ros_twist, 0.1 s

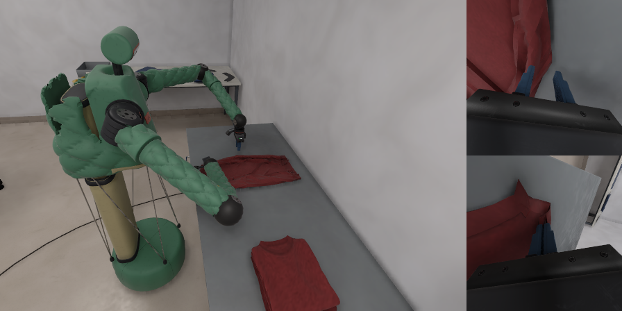R 468 83 831, 0 78 -62, -29 59 75, 2. L 699 183 894, 1 0 -100, 0 100 0, 36. Base. Camera 317 -1151 1814, 21 79 -58, 98 -21 5

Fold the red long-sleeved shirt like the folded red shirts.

right_twist: {linear: {x: 0.000, y: 0.000, z: 0.000}, angular: {x: 0.00, y: 0.00, z: 0.00}}
right_gripper: {position: 0.000}
left_twist: {linear: {x: -0.003, y: 0.007, z: -0.020}, angular: {x: 0.00, y: 0.00, z: 0.00}}
left_gripper: {position: 0.036}
cmd_vel: {linear: {x: 0.000, y: 0.000}, angular: {z: 0.00}}
